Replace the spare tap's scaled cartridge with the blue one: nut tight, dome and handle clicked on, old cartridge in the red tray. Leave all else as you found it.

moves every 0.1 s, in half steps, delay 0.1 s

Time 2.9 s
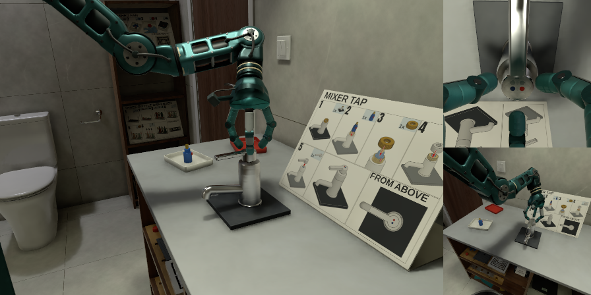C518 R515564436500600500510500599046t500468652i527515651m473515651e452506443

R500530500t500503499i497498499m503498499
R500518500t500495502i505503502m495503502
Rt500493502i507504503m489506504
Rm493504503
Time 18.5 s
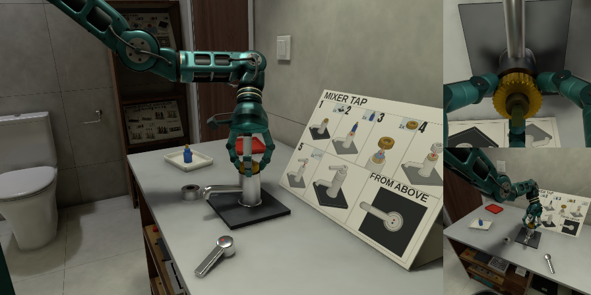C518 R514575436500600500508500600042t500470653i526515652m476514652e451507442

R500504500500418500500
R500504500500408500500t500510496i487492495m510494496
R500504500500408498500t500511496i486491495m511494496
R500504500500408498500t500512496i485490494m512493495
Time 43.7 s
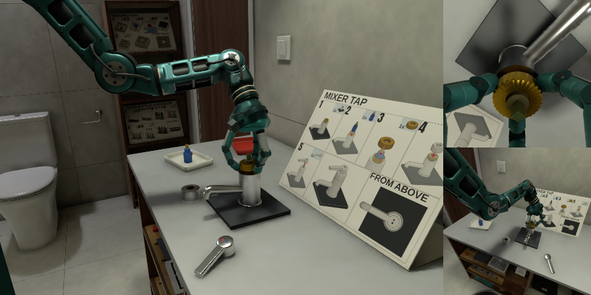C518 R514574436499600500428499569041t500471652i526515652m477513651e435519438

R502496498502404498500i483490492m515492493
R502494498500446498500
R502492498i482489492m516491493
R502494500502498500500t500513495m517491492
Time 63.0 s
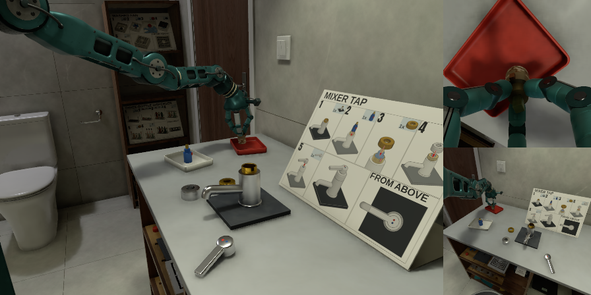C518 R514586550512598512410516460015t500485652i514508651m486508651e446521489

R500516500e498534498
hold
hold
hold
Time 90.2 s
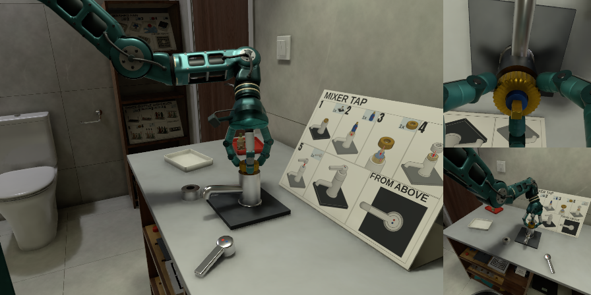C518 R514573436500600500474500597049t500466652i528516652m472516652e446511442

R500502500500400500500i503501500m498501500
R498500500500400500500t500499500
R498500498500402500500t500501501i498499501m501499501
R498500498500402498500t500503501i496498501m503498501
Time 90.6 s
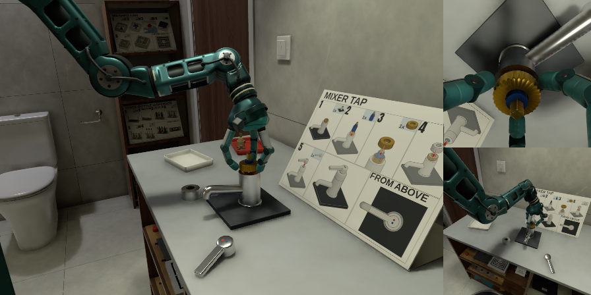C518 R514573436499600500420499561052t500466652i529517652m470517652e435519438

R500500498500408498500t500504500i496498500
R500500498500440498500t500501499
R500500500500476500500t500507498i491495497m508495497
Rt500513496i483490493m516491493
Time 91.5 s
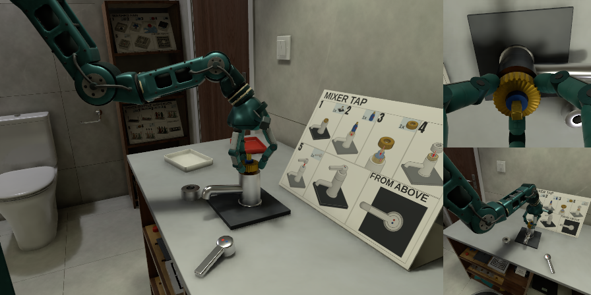C518 R514573436500600500402500519041t500471652i525514652m475514652e431521435

R498500500500578500500t500509497m513493495
R500500502500596500500
R500500502500600500500t500510497m514492495
R500500500500600500500
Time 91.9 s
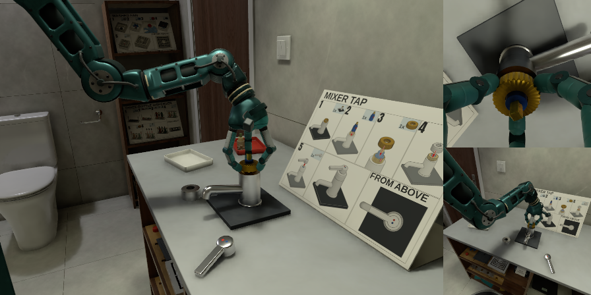C518 R514573436500600500428500569041t500471652i525514652m475515652e437518439

R500500500500600500500
R500500502500600502500
R500500502500598502500t500509497m513493495
R500500500500598502500i487493495m512494495
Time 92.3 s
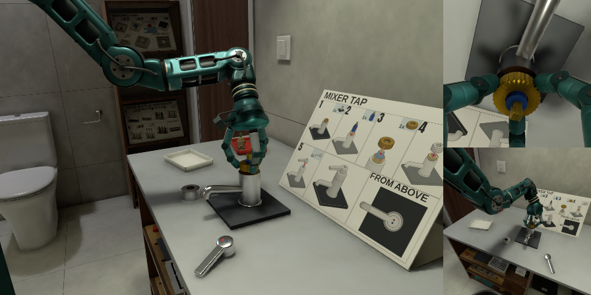C518 R514573436500600500504500600041t500471652i525514652m475515652e450508442

R500498500500592500500t500507498i490495497m509495497
R500498500498560500500t500502499i497498499m503498499
R500500500500518500500t500499500i501500500m499500500
R500500500502464500500t500499500
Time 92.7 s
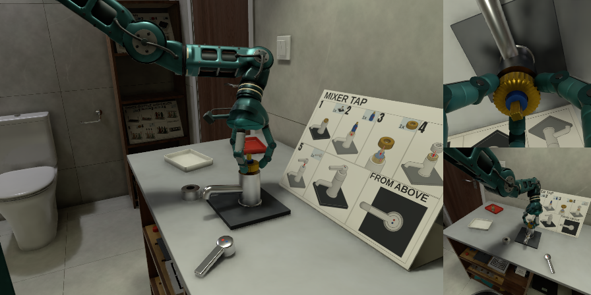C518 R514573436500600500546500589044t500470652i526515653m474515652e458499442

R500500500500422500500t500498500i501501500m499501500
R498500500500404500500t500498500i502501500m498501500
R500500500500402500500t500496500i503502500m497502500
R500500500500400500500t500498500
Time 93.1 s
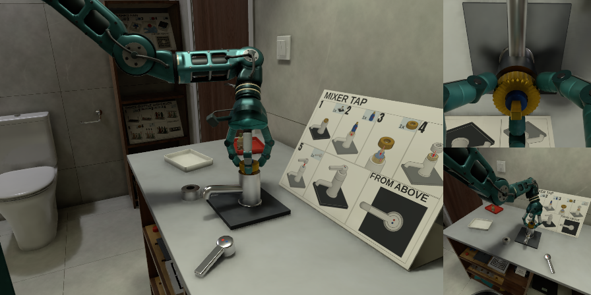C518 R514573436500600501483499599049t500467652i528516653m472516653e446511442

R500500500500400500500t500498500i503502500m497501500
R498502498500402498500
R498502498500402498500t500502500i497498500m503498500
R498500498500402500500t500504500i495497500m505497500
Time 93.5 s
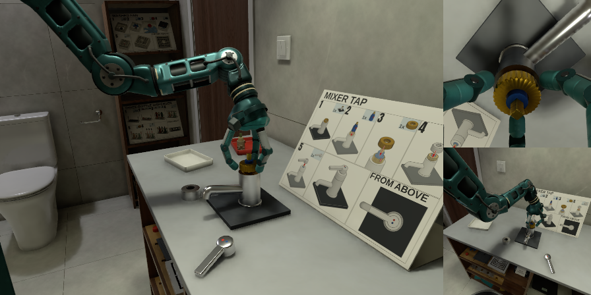C518 R514573436500600500420500561053t500465652i530517653m470517653e435519438

R500500500500408500500
R502500498500440498500t500504501
R500500498500482498500t500506498i492495497m508495497
R498500500500536500500t500513495i482490492m517490492
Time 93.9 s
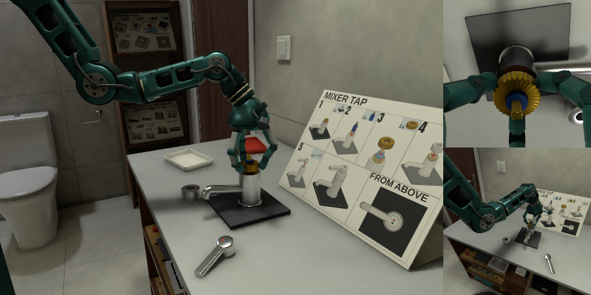C518 R514573436500600500402500520045t500470653i527515653m474515653e431521435

R498500500500578502500t500515494i479488490m521488490
R500500500500596500500t500513495i483490492m517490492
R500498500500600500500t500512496i484491493m516491493
R500498500500600500500t500511496i485491493m515491493
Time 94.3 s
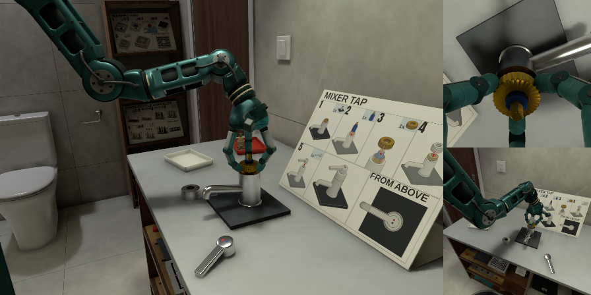C518 R514573436500600501435499576041t500471652i525514652m475514652e437517439

R500498500498600500500m515491494
R500498500498600500500i485491494m514491494
R500498500500598500500
R500498500500598500500
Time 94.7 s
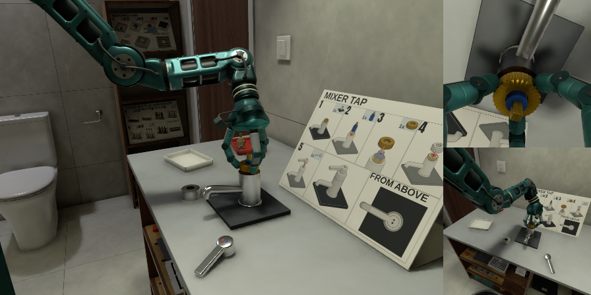C518 R514573436500600500495500600041t500471652i525514652m475514652e450508442

R500498500500594500500t500508498i489493496m511493496
R500498500500560500500t500503499i496498499m504498499
R500498498500516500500t500499500i501500500m499500500
R500498500500464500500t500499500
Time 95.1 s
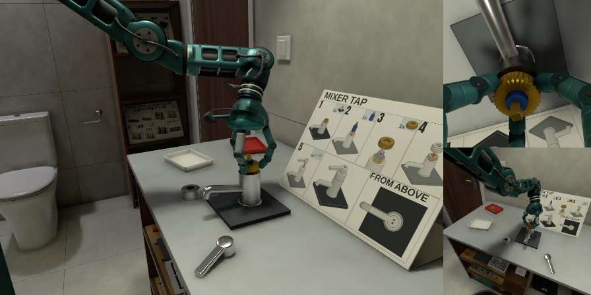C518 R514573436500600500546500589044t500470652i526515652m474515652e459499442

R500500500500422500500t500498500i501501500m499501500
R498500500500404500500t500498500i501501500m498501500
R498500500500402500500t500497500i503501500m497502500
R498502500500402500500
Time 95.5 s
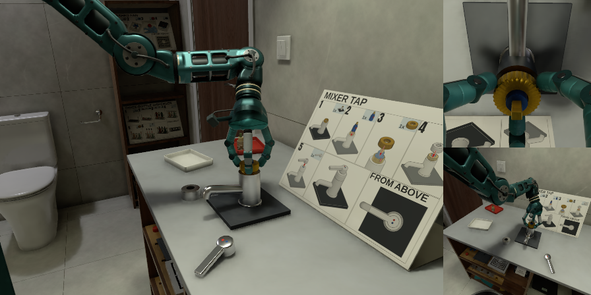C518 R514573436500600500492500600047t500467652i528516653m473516652e446511442

R500502500500400500500i502501500m497502500
R500500500500400500500t500499500i502501500
R498500498500402498500t500502500i497498500m502499500
R498500498500402498500t500504500i495497500m504498500
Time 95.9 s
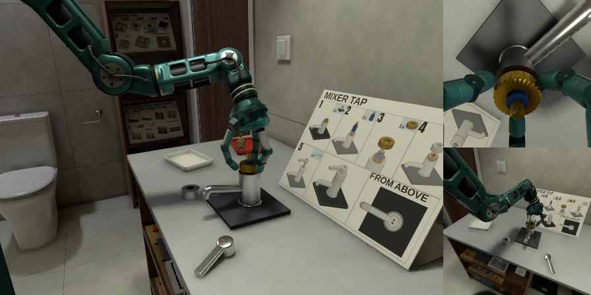C518 R514573436499600500426499568053t500465652i530517653m470517652e435519438

R498500498500408500500t500504500
R500500498500440500500t500501500i499500500m501500500
R502500500500482500500t500506498i492495496m508496497
R500502500500536500500t500514495i482490491m518490492
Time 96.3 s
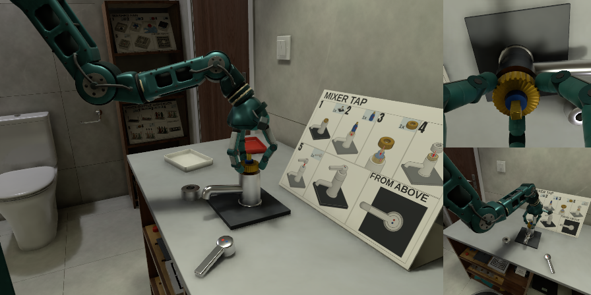C518 R514573436500600500402500521044t500469652i526515652m473515652e431521435

R500502500500578500500t500519492i475486487m524486488
R500500502500596500500
R500498502500600500500t500517493i478487489
R500498500500600500500m522487489
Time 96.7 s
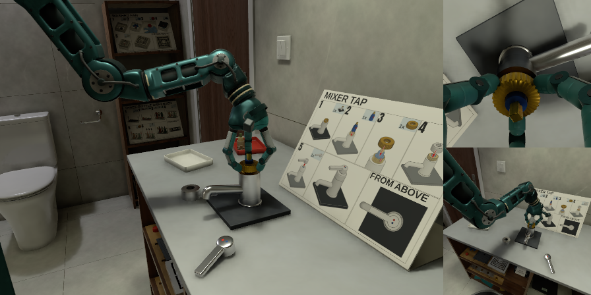C518 R514573436500600500428500569040t500471651i524514651m475514651e437518439

R502498500498600500500
R502498500498600500500
R502498500500600500500
R502498500500600502500
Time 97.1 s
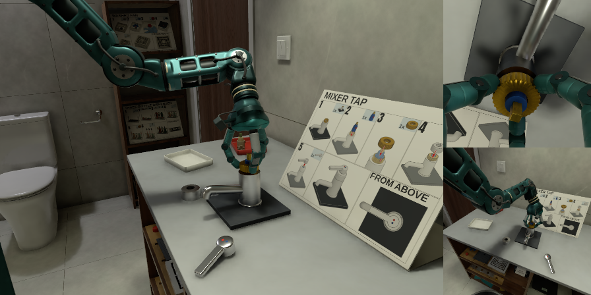C518 R514574436501600500495500600040t500471651i524514651m475514651e449508442

R502498500500594502500t500513496i483490493m517490493
R500498498500562502500t500504499i494497498m506497498
R500498498500518502500t500499500i501500500m499500500
R500498500500464500500t500499500
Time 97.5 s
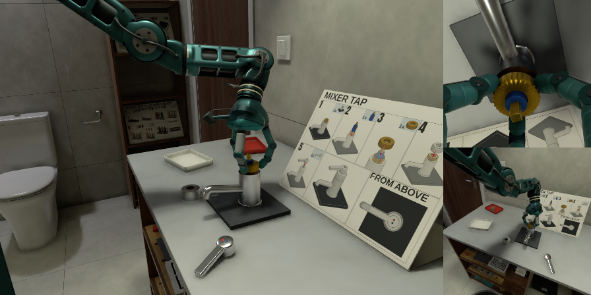C518 R514573436500600500547500588042t500470652i525514652m474515652e459499442

R500500500500422500500t500498500i501500500m499501500
R498500500500404500500t500498500i501500500m498501500
R498500500500402500500m498501500
R498500500500402500500i501501499m498501500
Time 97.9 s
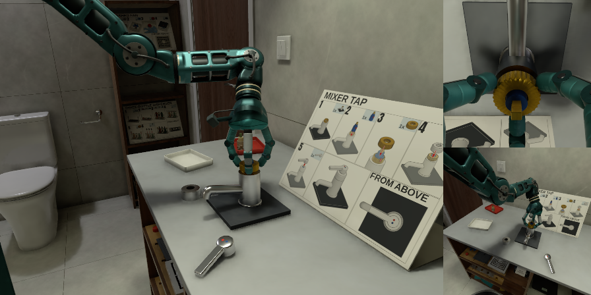C518 R514573436500600500483500599048t500467652i527516652m473516652e446511442

R500502500500400500500t500500499
R500502498500400500500t500500499i502501500m499501500
R498500498500402500500t500501501i500500501m501499501
R498500498500402500500t500502502i498499502m503498501
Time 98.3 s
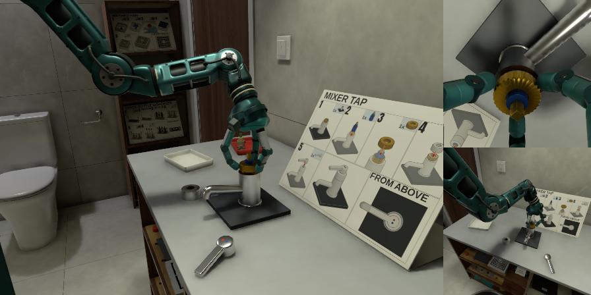C518 R514573436499600500426499567049t500467651i528516651m471517652e435519438

R498500498500408498500t500502501i497498501
R500500498500442498500t500501500i499500500m501500500
R500500500500476500500t500507498i492495497m508495497
R500502500t500513495i485491493m516491493
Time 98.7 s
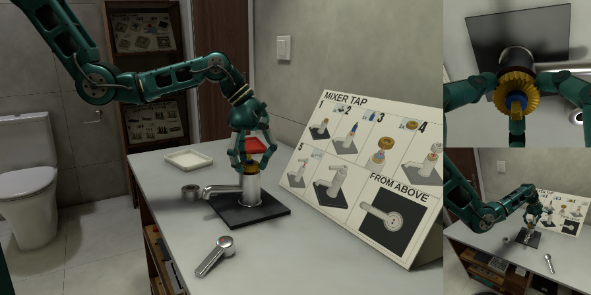C518 R514573436500600499402500520046t500469652i527515653m473515653e431521435

Rt500516494i480488491m521488491
Rt500514495i481489492m519489492
Ri482490492
R500500500500506500500t500513496i483490493m517490493
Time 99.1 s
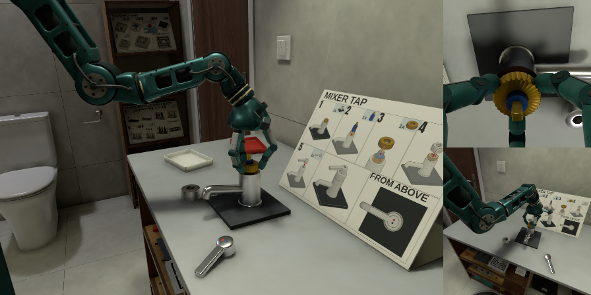C518 R514573436500600500402500519041t500471652i525514652m475514652e431521435

R498500500500540500500t500512496i484491493
R498500500500578500500t500511496m516491493
R500500500500596500500t500511496i486492494m515491494
R500500500500600500500t500510496m514492494
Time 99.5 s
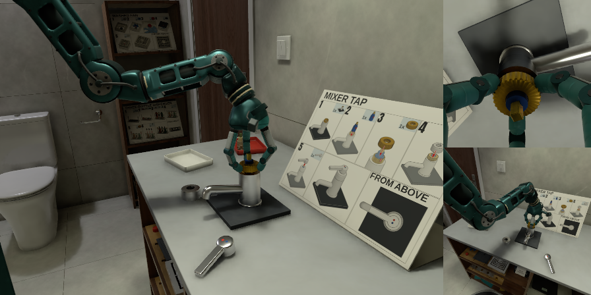C518 R514573436500600500422500562041t500471652i525514652m475514652e435519438

R500500500500600500500t500510497i487493495
R500500500498600500500
R500500500498600500500
R500500500500598500500
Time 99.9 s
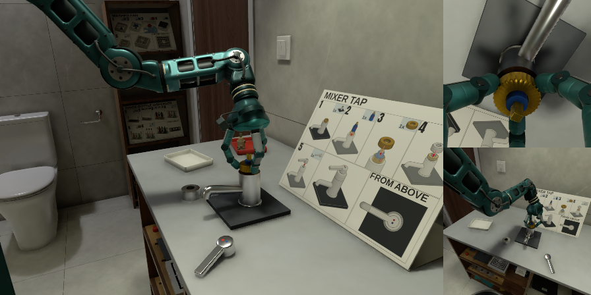C518 R514573436500600500486500599041t500471652i525514652m475515652e446511442

R500500500500598500500t500509497m513493495
R500498500500592502500t500507498i491495497m510495497
R500498500500560502500t500502499i497498499m503498499
R500500500500518500500t500499500i501500500m499500500
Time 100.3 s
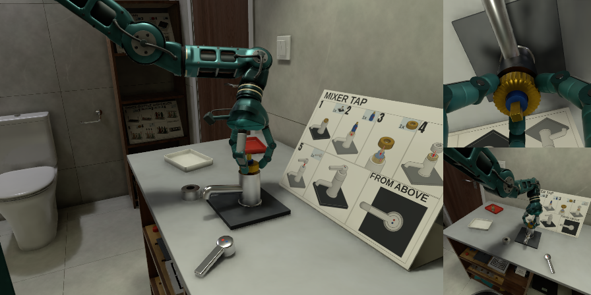C518 R514573436500600500547500588043t500470652i526515652m474515652e459498442

R500500500500464500500t500499500
R500500500502422500500t500498500i501501500m499501500
R498500500500404500500t500498500i501501500m498501500
R498500500500400500500t500496500i503502500m497502500
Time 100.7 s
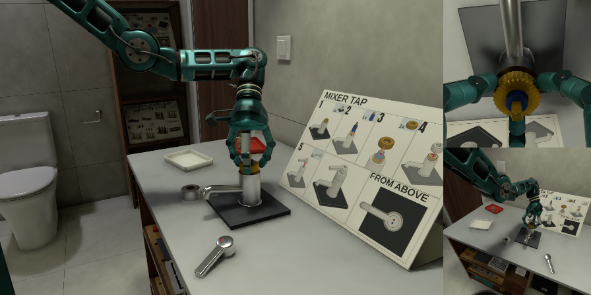C518 R514573436500600500502500600047t500468652i527516652m473516652e450508442

R500500500500402500500t500497500
R500502500500402498500m498501500
R498502500500400498500t500499500i502501500m498501500
R498500498500402500500t500502500i498499500m503499500
